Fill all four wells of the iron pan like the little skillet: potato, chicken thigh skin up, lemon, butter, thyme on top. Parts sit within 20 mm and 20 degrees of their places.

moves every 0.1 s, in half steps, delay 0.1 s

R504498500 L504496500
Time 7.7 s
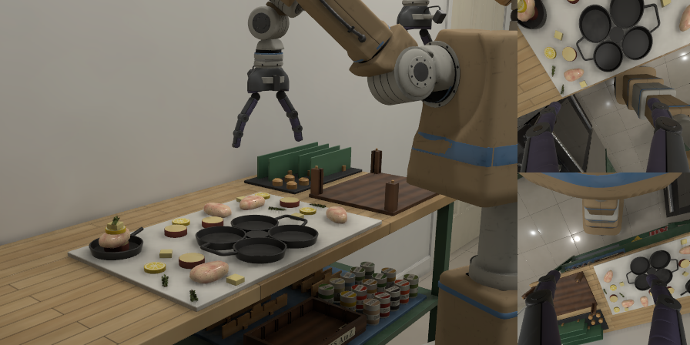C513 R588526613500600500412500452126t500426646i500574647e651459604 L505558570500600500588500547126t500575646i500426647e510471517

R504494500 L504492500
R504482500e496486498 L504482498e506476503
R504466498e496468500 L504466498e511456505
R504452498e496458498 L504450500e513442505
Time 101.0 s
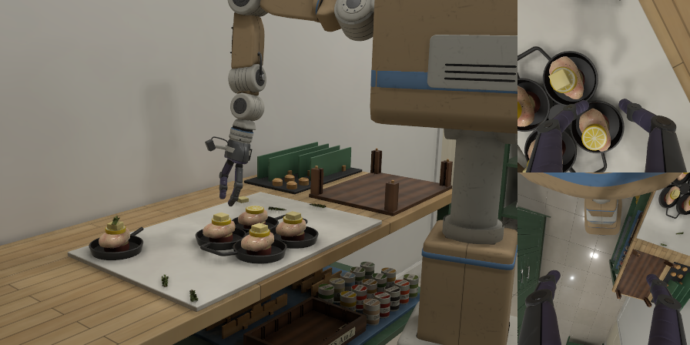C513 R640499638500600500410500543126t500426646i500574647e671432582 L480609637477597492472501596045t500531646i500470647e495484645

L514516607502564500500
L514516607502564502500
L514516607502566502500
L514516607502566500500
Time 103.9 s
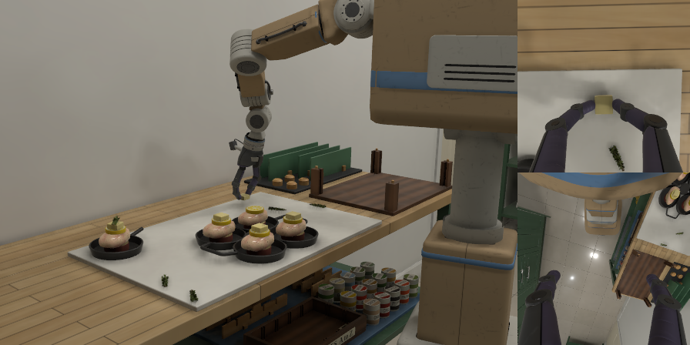C513 R640499638500600500410500543126t500426646i500574647e671431581 L489621686480597514558500581024t500520646i500480647e493515636

L516464391500410500500
L517462389500408500500
L519464389498410498500
L517466389498410498500
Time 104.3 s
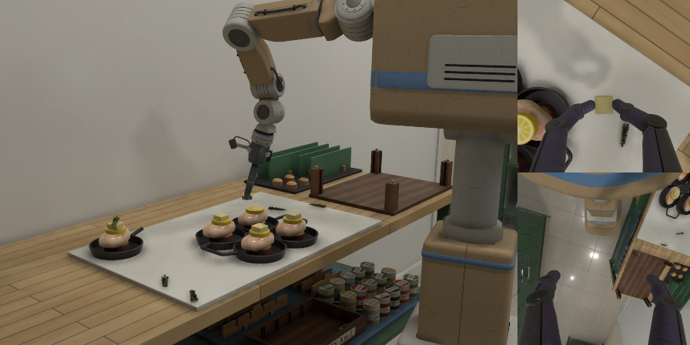C513 R640499638500600500410500543126t500426646i500574647e671432582 L493613661475597499492499600024t500520646i500480647e493494643

L514468394498412498500
L511474402500420500500
L509488418500434500500
L509502435500448498500
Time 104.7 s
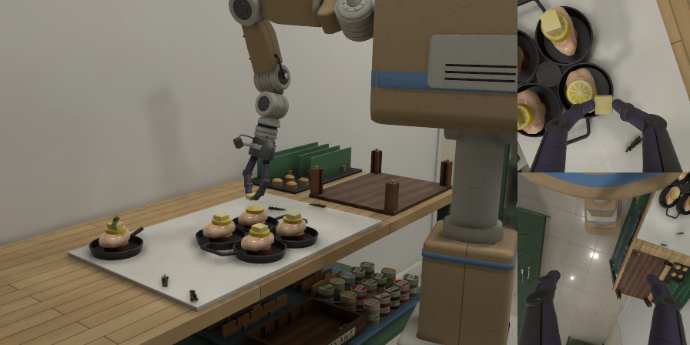C513 R641499638500600500410500543126t500426646i500574647e671431581 L496608640480597485438499579024t500520646i500480647e496485646

L506514461498468498500
L502516484
L500512496
L500504498
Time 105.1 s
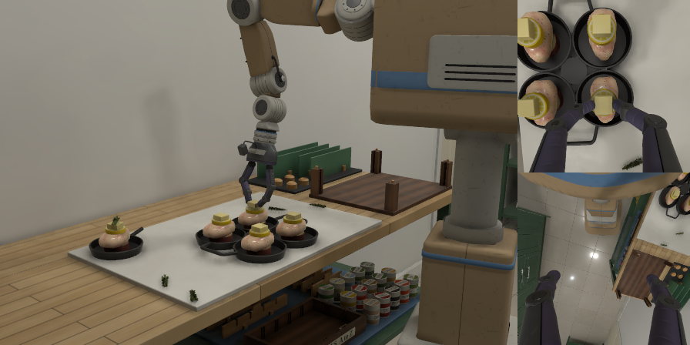C513 R640499638500600500410500543126t500426646i500574647e671432582 L497611634484597481424501565024t500520646i500480647e494489644

L502500498
hold
hold
hold
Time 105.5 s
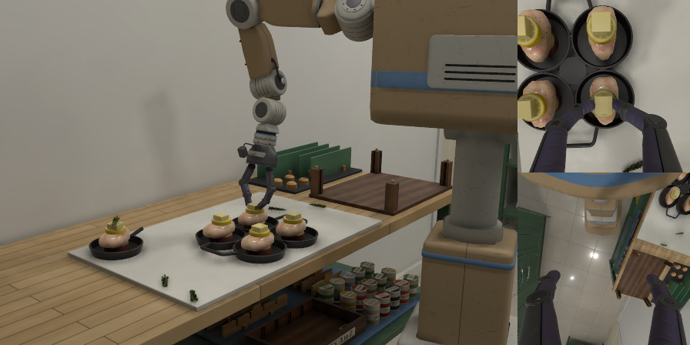C513 R640499638500600500410500543126t500426646i500574647e671432581 L497612634484597481424501565024t500520646i500480647e494489644

hold
Lt500498500i500504499
L502494498t500499500i500501500
Lt500501500i500498500
L502490500500498500500t500503500i500496500
L504480504502494500500t500507500i500493500
L513472511502486500500
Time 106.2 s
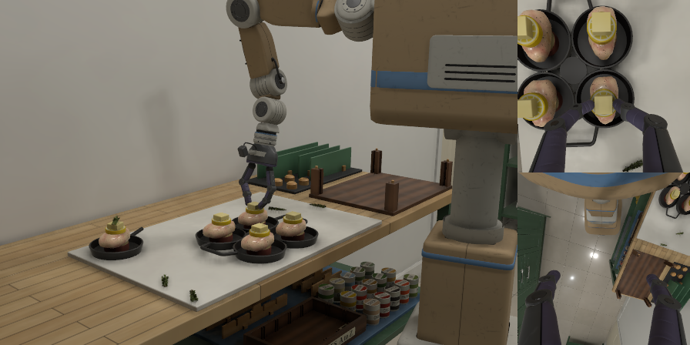C513 R640499638500600500410500543126t500426646i500574647e671432581 L497611634484597481424501565028t500522646i500478647e494488645

L529476529504468498500
L546488549506450495500t500501500i500499500
L558502564507436495500
L565512573510428497500
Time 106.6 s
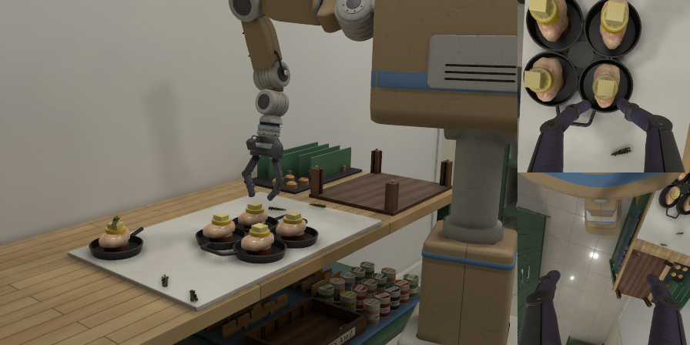C513 R641499638500600500410500543126t500426646i500574647e671432581 L504607642491598481410500543039t500528646i500473647e495487645

L569518575512426499500
L569520573512426501500
L567520571512426501500
L567520571510426503500
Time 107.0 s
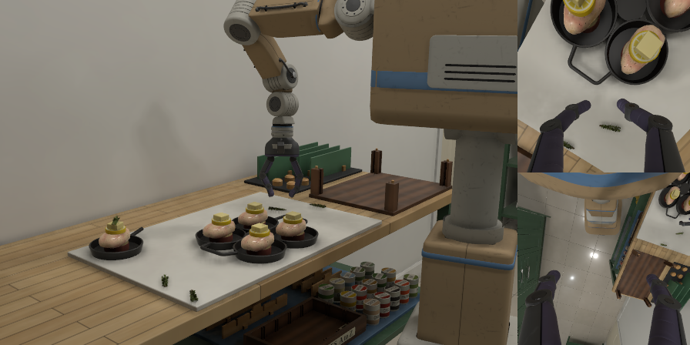C513 R640499638500600500410500543126t500426646i500574647e671431581 L518612658501599487400500490039t500528646i500473647e492507638

L571520570510426503500
L573522570511428505500e551590520
L568524567509430507500e557564538
L564524563509436507500e560544547
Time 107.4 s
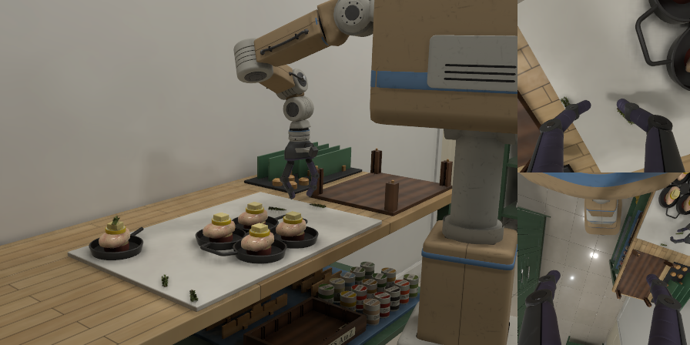C513 R641499638500600500410500543126t500426646i500574647e671431582 L533617674503600495419500442039t500528646i500473647e501526641

L550526553507448507500e555538538
L536526536505462506500
L518518516504480502500
L507508505
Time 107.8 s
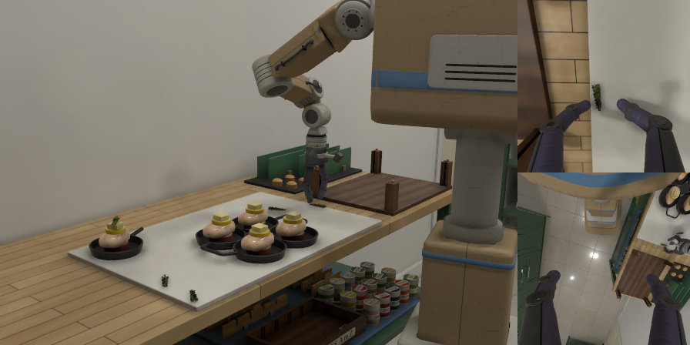C513 R641499638500600500410500543126t500426646i500574647e671431581 L542623684500600499443499418039t500528646i500473647e511533647

L500502498502498500500
hold
hold
hold
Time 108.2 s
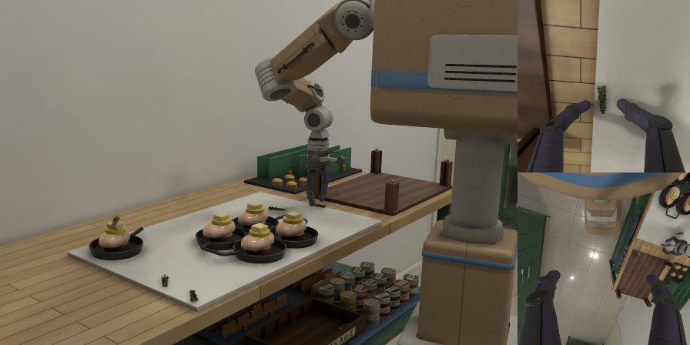C513 R640499637500600500410500543126t500426646i500574647e671431581 L542624684500600500445500417039t500528646i500473647e511533647

hold
hold
L502494498
hold
hold
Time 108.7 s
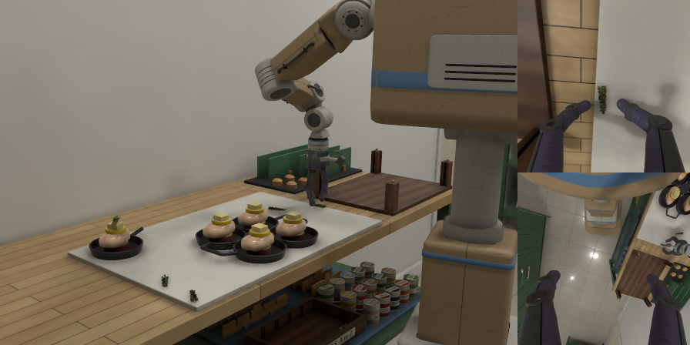C513 R640499638500600500410500543126t500426646i500574647e671431581 L542624685501600500444500417039t500528646i500473647e511533647

L500496496
hold
L500498498t500494500i500506500
L502508498
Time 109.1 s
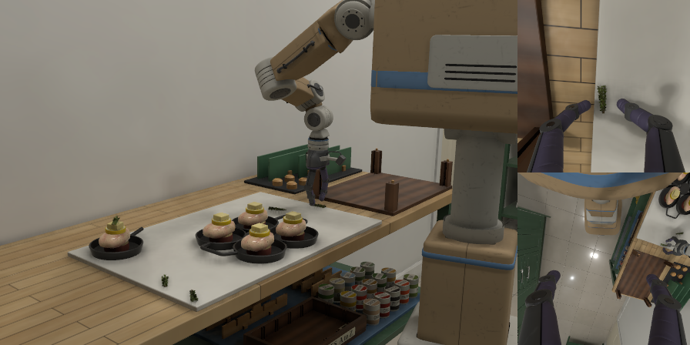C513 R640499638500600500410500543126t500426646i500574647e671431581 L542624685501600500444500417037t500527646i500474647e510533647

L502518498t500494500i500506500
L502514498t500494500i500507500
Lt500494500i500506500
Lt500494500i500507500
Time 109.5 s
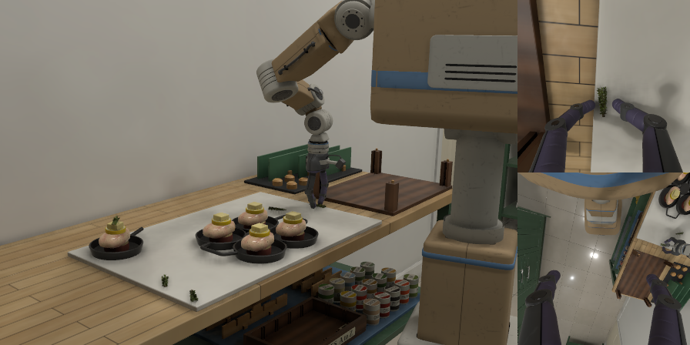C513 R641499637500600500410500543126t500426646i500574647e671431581 L542626685500600500444500417021t500519646i500482647e512535647

Lt500494499i500507499
Lt500494500i500502499
Lt500495500
Lt500495500
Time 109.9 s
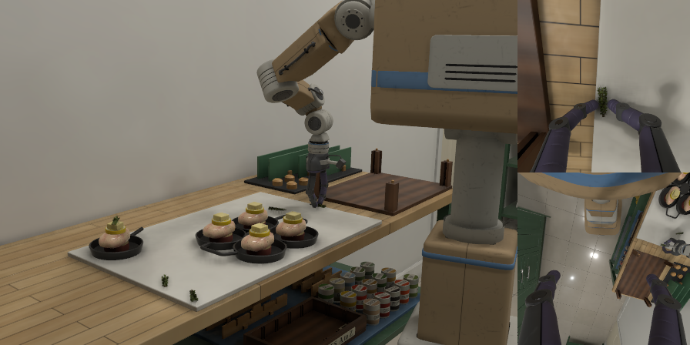C513 R641499638500600500410500543126t500426646i500574647e671432582 L542626685500600500444500417013t500513646i500483647e512535647

Lt500495500
Lt500499500
L500498496t500498499i500508498
L495490489500494500500
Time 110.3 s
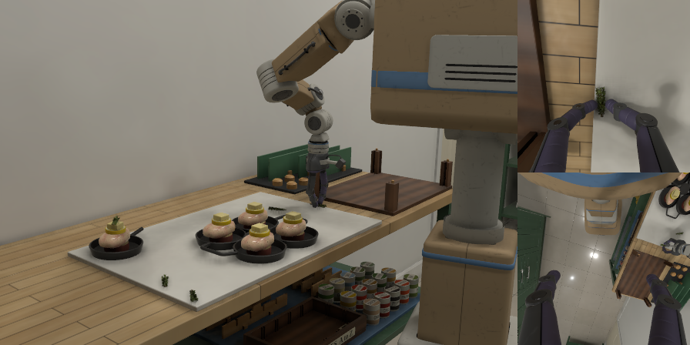C513 R641499638500600500410500543126t500426646i500574647e671432582 L542626685500600500444500417012t500511646i500483647e512534647

L483478478500484500500t500497499
L469468459500470500500t500496498i500506498
L453466443500456500500i500505498
L442464430500444500500
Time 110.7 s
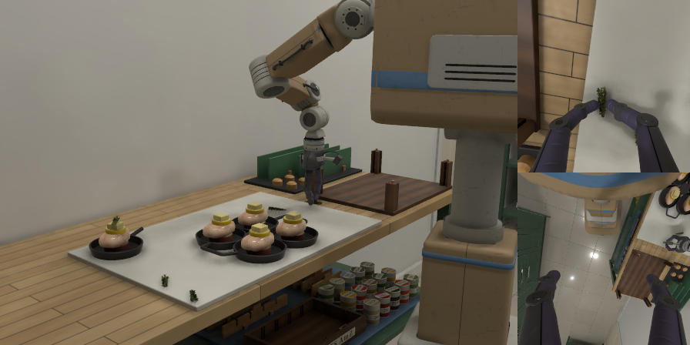C513 R640499638500600500409500543126t500426646i500574647e671431581 L536621677500600500462500407010t500511646i500485647e503529642

L435464425500440500500t500497499
L433464423500438500500
L431464421500436500500
L435464421500436500500e504328556
